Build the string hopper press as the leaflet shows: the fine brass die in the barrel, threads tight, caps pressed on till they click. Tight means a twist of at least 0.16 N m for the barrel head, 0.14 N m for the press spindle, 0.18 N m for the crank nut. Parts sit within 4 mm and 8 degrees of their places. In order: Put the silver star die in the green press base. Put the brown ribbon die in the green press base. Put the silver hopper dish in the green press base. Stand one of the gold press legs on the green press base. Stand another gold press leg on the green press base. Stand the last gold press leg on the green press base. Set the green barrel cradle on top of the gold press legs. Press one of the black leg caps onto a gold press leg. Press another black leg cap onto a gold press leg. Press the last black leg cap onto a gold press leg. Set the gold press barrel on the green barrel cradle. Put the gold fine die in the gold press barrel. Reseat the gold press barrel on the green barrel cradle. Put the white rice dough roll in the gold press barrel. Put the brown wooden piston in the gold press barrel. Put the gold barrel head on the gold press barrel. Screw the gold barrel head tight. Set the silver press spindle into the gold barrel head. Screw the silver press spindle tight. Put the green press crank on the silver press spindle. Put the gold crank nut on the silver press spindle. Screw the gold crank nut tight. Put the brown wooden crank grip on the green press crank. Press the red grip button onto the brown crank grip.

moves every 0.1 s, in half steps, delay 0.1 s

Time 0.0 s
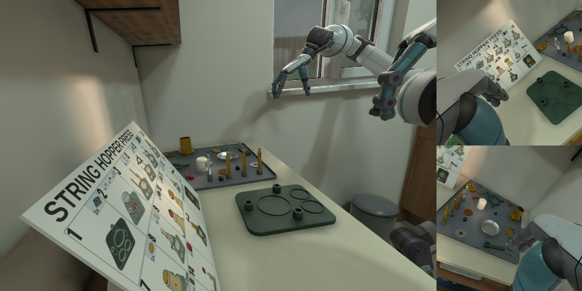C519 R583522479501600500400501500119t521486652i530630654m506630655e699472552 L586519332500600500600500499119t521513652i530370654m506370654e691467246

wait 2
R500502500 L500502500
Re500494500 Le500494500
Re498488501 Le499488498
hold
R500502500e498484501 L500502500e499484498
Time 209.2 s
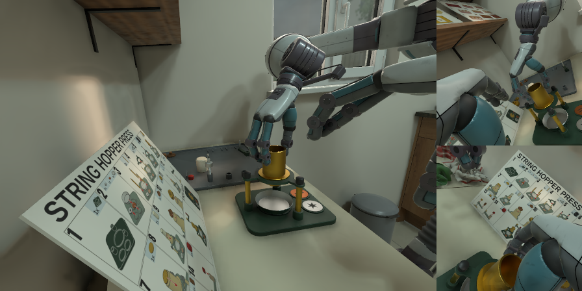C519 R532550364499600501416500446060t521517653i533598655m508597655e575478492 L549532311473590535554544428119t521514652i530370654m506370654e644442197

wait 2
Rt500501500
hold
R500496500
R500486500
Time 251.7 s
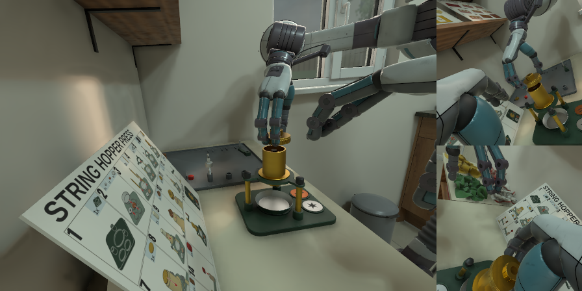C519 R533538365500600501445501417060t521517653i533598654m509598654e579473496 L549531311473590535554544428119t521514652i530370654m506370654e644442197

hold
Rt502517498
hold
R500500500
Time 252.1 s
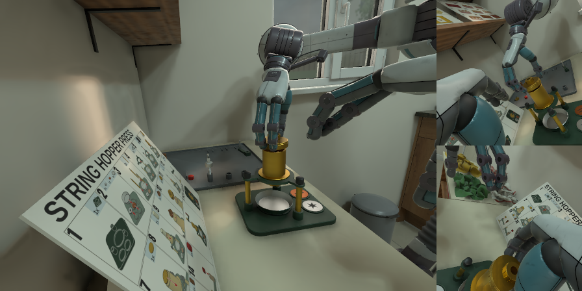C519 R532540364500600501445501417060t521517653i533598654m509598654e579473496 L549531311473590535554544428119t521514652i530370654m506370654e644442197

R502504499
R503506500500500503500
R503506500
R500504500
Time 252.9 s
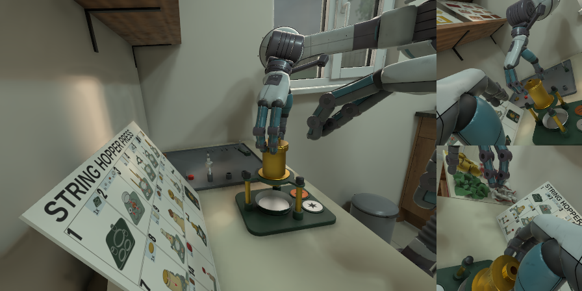C519 R533542364499600501445500417060t522517653i533598654m509598654e579475496 L549531311473590535554544428119t521514652i530370654m506370654e644442197

R500506500
R500508500
hold
hold
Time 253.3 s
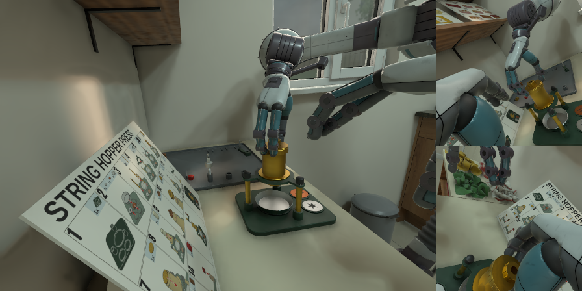C519 R533543364499600501445500417060t522517653i533598654m509598654e579475496 L549531311473590535554544428119t521514652i530370654m506370654e644442197

R500502500
hold
R500502500500502500500
R500502500500516500500
R501502502500536500500
R503502500498556501500
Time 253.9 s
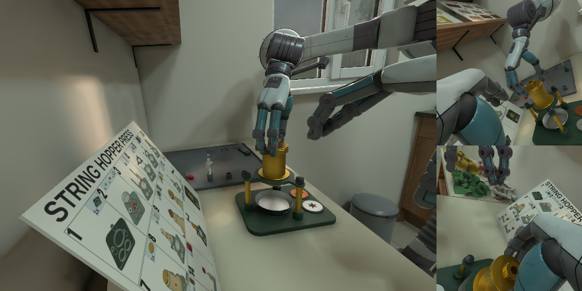C519 R533543364499600501438500421060t522517653i534598654m509598654e578476495 L549531311473590535554544428119t521514652i530370654m506370654e644442197

R501502502498568501500e482518476
R500502500498576501500
R502502499500580503500e461518446
R502504499500582503500
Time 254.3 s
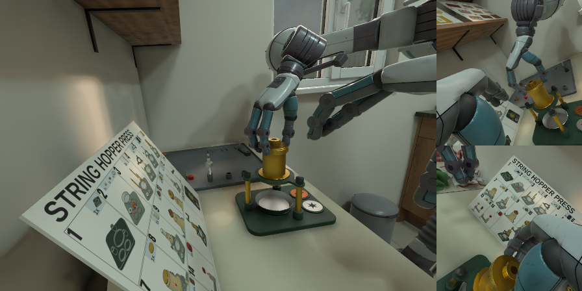C519 R533543364499600500408500460060t521517653i534598654m509598654e573480489 L549531311473590535554544428119t521514652i530370654m506370654e644442197

R500502497500582503500e448518423
R500504497501582502500
R502502499501582502500e449516412
R502502499501576502500e453482416
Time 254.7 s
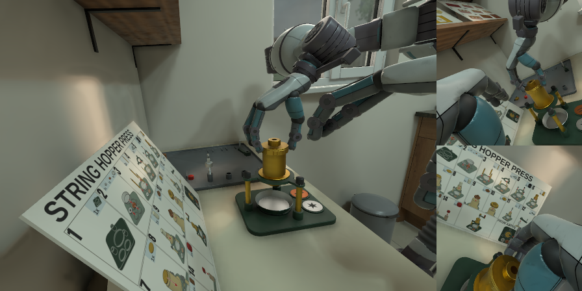C519 R533543364499600500401499517060t521517653i534598654m509598654e564485474 L549532311473590535554544428119t521514652i530370654m506370654e644442197

R499504498501568502500e457448421
R499502498503556500500e466444434
R500502500503546500500e474456446
R500502500503540500500e480462453
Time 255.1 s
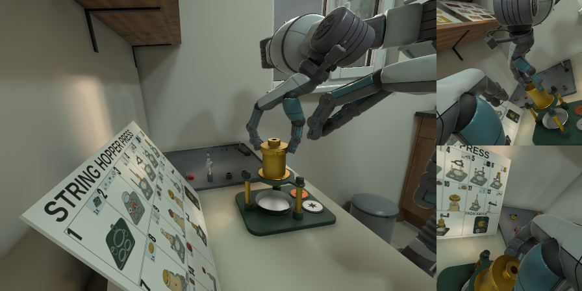C519 R533543364499600500419499559060t521517653i534598654m509598654e557475461 L549532311473590535554544428119t521514652i530370654m506370654e644442197

R500502500503538500500e483464456
R500502500500538500500e486464459
R500502500500538500500e487466464
R500502500500536500500e490466464
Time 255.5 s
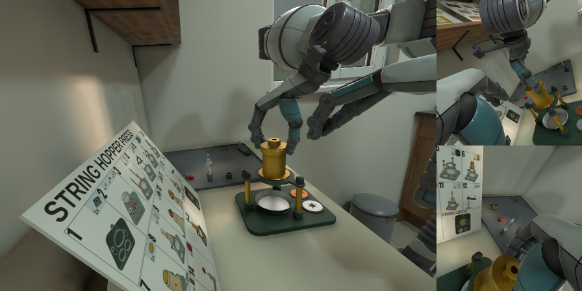C519 R533543364498600500438499578060t522517653i534598654m509598654e554468453 L549532311473590535554544428119t521514652i530370654m506370654e644442197

R500502500502536499500e491466463
R500502500502538499500e491466463
R500502500500536500500e492468467
R500502500500522500500t500517498i500491499m499492499
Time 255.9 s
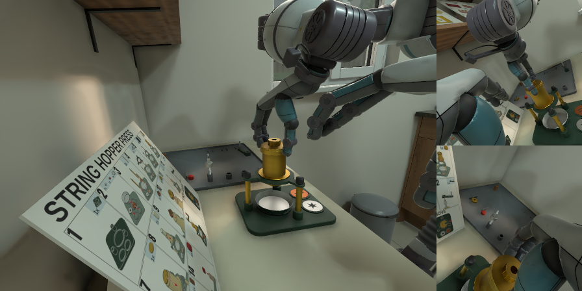C519 R533543364498600501461499592060t522517653i534598654m509598654e552461446 L549532311473590535554544428119t521514652i530370654m506370654e644442197

hold
hold
R500500500500500500500
hold
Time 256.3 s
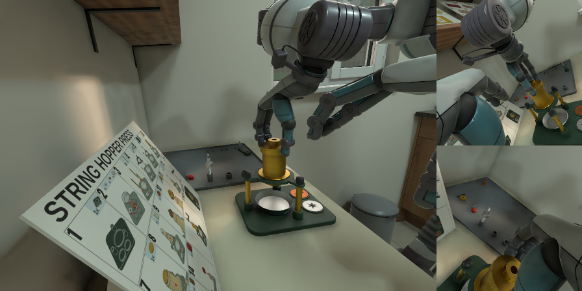C519 R532543364498600501467499594060t521517653i534598654m509598654e552460446 L549531311473590535554544428119t521514652i530370654m506370654e644442197

R500500500
hold
R500498500
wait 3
Rt500516498i499492499
R500502500499498498500t500508500i500496500m500496500e502490499
R500504500500492497500t500499500i501500500m500499500e502480499
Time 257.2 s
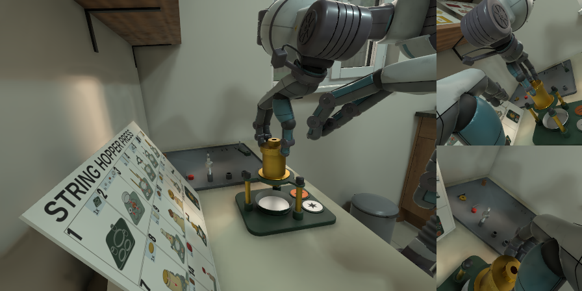C519 R532543364499600501467499594061t521517653i534598654m508598654e552459446 L549531311473590535554544428119t521514652i530370654m506370654e644442197

R500504500500476497500i500501500m500501500
R502504499502460499500
R502502499500440500500t500499500i499501500m500501500e513474533
R502502499498424501500i500501500m500502500
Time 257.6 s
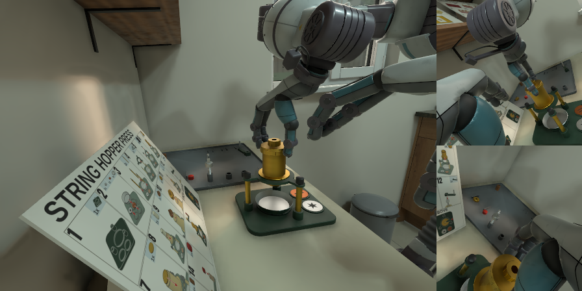C519 R532544364500600501442499582064t521516653i534600654m508600655e554455449 L549532311473590535554544429119t521514652i530370654m506370654e644442197

R501502502500418500500t500496500i500504500m500504500e524472561
R503504503500416500500t500497500m500504500
R501502502497416500500i500502500m500502500e536480580
R500502503497416500500
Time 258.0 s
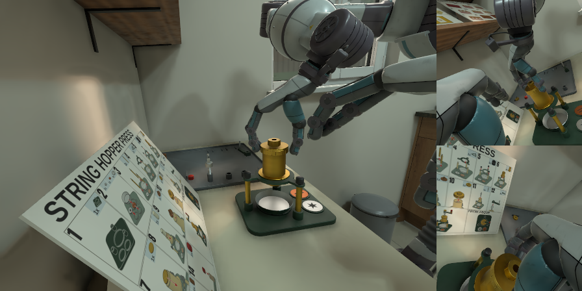C519 R533545364500600502406499535071t521513653i534603654m508604655e559450462 L549531311473590535554545429119t521514652i530370654m506370654e644442197

R500500503497416500500e547490590
R501500504497416500500m501499500
R500498503497416500500e550492578
R501500502499416498500
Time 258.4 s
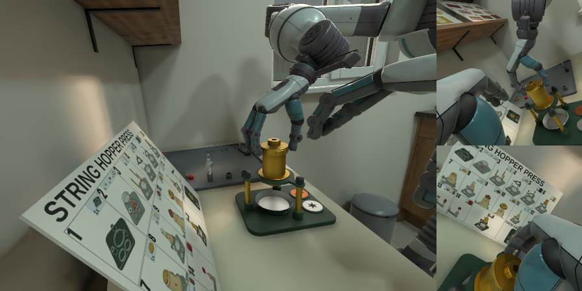C519 R533545364500600502403500475071t521512653i534603654m509603655e568448478 L549531311473590535554544429119t521514652i530370654m506370654e644442197

R498498501497418500500e543486558
R498500501496422498500
R497500503497428497500
R497498500497434497500
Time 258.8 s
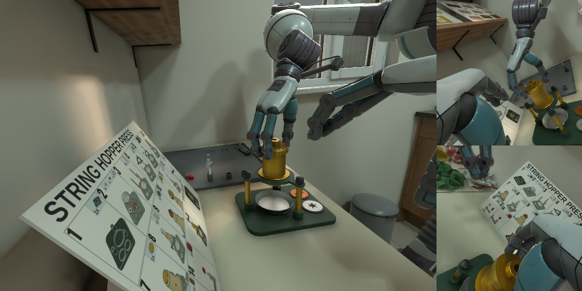C519 R533545365499600502432501427071t521512653i534603654m509603655e575443486 L549531311473590535554544429119t521514652i530370654m506370654e644442197

R496498498497444497500e506478498
R496500498499452498500e502512509
R496500501499456498500
R497502503499458498500
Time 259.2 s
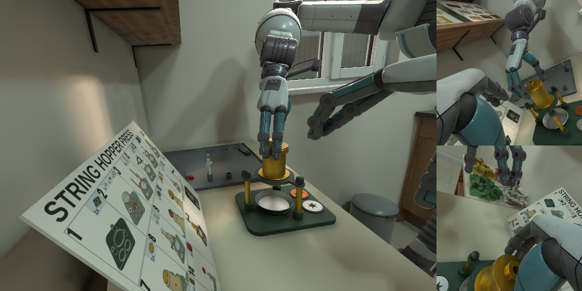C519 R533545364499600502464501407070t521512653i534603654m509603655e575443487 L549532310473590535554544429119t521514652i530370654m506370654e644442197

R498498501499456498500
R500502500499452498500
R498500501500442497500
R498502501502434499500e478568487
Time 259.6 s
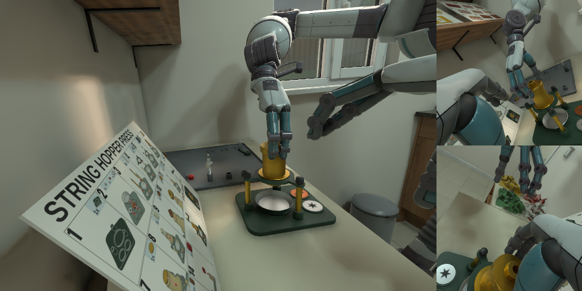C519 R533545365499600501499501400070t521512653i534603654m509603655e574454488 L549531311473590535554544428119t521514652i530370654m506370654e644442197

R497502500502426499500
R499502498502422499500e463546455
R499502498502420499500
R499500496502422499500e457522436
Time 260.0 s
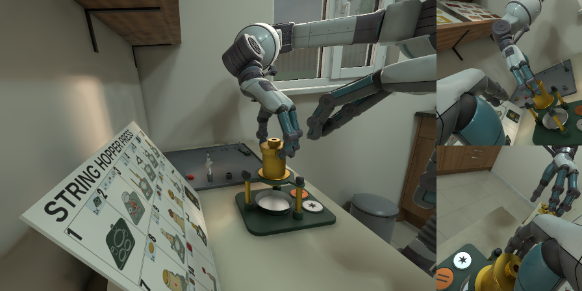C519 R532545365499600500552500414070t521512653i534603654m509603655e567464481 L549531311473590535554544428119t521514652i530370654m506370654e644442197

R500502497503436497500
R502500499504454499500
R500500500504476499500
hold
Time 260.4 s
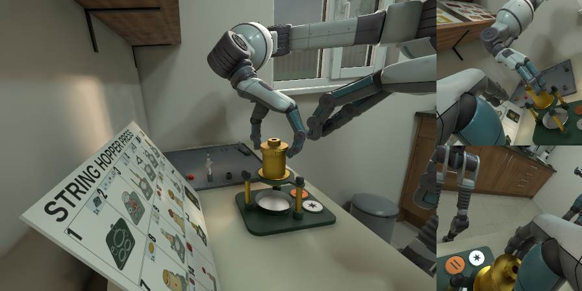C519 R533545364500600500578500437070t521512653i534603654m509603655e562467472 L549531310473590535554544428119t521514652i530370654m506370654e644442197

hold
hold
Rt500502500i499498500m500498500
R500500500500502500500t500505500i499495500m500495500
R500500500500504500500m500495500
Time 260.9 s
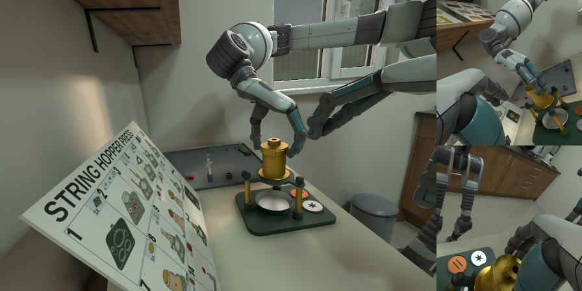C519 R533545364500600501578500437069t521513653i534602654m509602655e562467472 L549531311473590535554544428119t521514652i530370654m506370654e644442197

Rt500505500i500495500m500495500
R500500500500502500500t500499500i500495500m500495500
R500500500500506500500t500502500i500499500m500498499
R498500501500520500500t501508500i500497500m500497499e510492518
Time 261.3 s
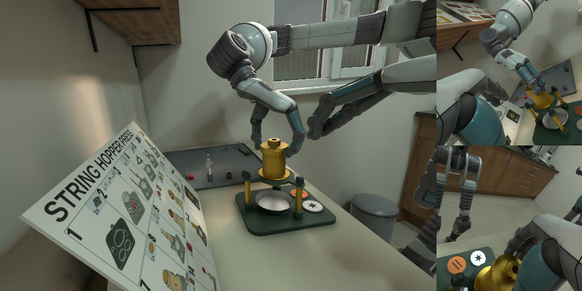C519 R533545364500600501577500436063t521514653i534598655m509597655e562467472 L549531311473590535554544429119t521514652i530370654m506370654e644442197

R497500503498536501500t501515499i500496500m499495499
R498500504498556501500t501515499i499494500m499494499e529484549
R500500503498574501500t501515498i499492499m500492498
R501500502498582501500i499491499m500491498e542464557
